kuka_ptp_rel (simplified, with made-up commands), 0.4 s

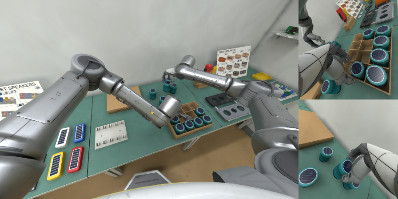R joints 55 56 -56 99 60 -55 26, 731 -240 155, 1 -1 -100, 87 49 1, 50, tips 13 17 134, 25 83 136, 7 83 136, -11 45 61. L joints 92 12 -104 113 35 -67 107, 462 -214 118, 1 0 -100, -83 56 -1, 58, tips 12 -11 134, 26 -86 135, 7 -86 136, -11 -47 60. Torso joints 734. Base. Camera 134 -15 651, 66 -9 -74, -14 -99 0

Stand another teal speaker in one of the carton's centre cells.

R: PTP_REL {A1 -8.24, A2 13.14, A3 2.84, A4 14.92, A5 6.43, A6 5.10, A7 -8.33}
R: GRIP(34.8)
R: SET_ring({ring_x 0.0, ring_y 1.4, ring_z -0.8})
L: PTP_REL {A1 -1.28, A2 10.12, A3 -1.20, A4 2.97, A5 -0.98, A6 3.06, A7 -1.82}
L: GRIP(67.2)
L: SET_thumb({thumb_x 0.1, thumb_y -0.3, thumb_z 0.0})
L: SET_index({index_x 0.0, index_y -2.3, index_z 0.0})
L: SET_middle({middle_x 0.0, middle_y -2.1, middle_z 0.0})
L: SET_ring({ring_x 0.0, ring_y 1.9, ring_z 7.4})
SET_torso({t1 1.8})
